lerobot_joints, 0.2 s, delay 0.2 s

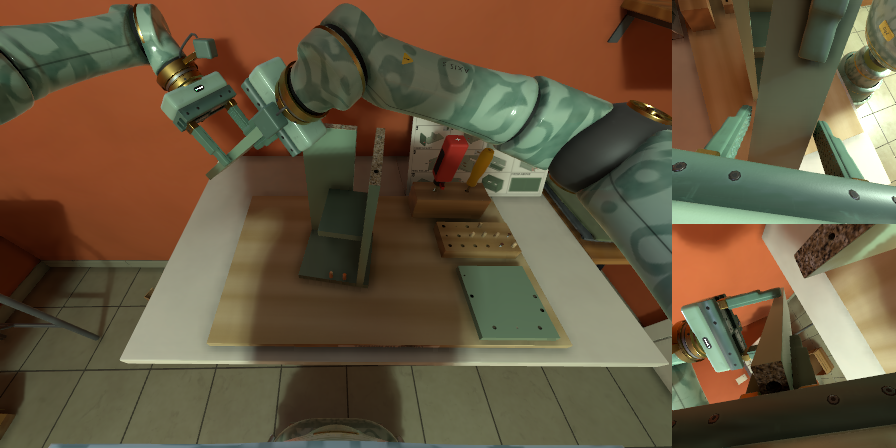R joints 96 12 -78 94 -129 66 -82, 531 133 326, 39 66 -64, -32 -56 -77, 15. L joints 110 28 -112 49 -69 115 39, 568 184 279, -32 -57 -76, -87 50 -1, 70. Torso joints 324. Base. Head 0 50. Camera 149 0 555, 64 0 -77, 0 -100 0
{"right_j1.pos": 95.9, "right_j2.pos": 12.0, "right_j3.pos": -77.6, "right_j4.pos": 93.7, "right_j5.pos": -128.8, "right_j6.pos": 65.6, "right_j7.pos": -82.0, "right_grip.pos": 13, "left_j1.pos": 109.8, "left_j2.pos": 28.0, "left_j3.pos": -112.1, "left_j4.pos": 48.9, "left_j5.pos": -69.4, "left_j6.pos": 114.6, "left_j7.pos": 39.4, "left_grip.pos": 63, "t1.pos": 323.5, "forward.pos": 0.0, "left.pos": 0.0, "turn_left.pos": 0.0, "pan.pos": 0.1, "tilt.pos": 50.0}

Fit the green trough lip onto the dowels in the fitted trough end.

{"right_j1.pos": 98.3, "right_j2.pos": 12.4, "right_j3.pos": -78.0, "right_j4.pos": 97.1, "right_j5.pos": -131.0, "right_j6.pos": 70.2, "right_j7.pos": -75.8, "right_grip.pos": 0, "left_j1.pos": 111.5, "left_j2.pos": 24.6, "left_j3.pos": -115.2, "left_j4.pos": 38.3, "left_j5.pos": -72.6, "left_j6.pos": 125.6, "left_j7.pos": 29.3, "left_grip.pos": 63, "t1.pos": 323.6, "forward.pos": 0.1, "left.pos": -0.1, "turn_left.pos": 0.0, "pan.pos": 0.1, "tilt.pos": 50.0}
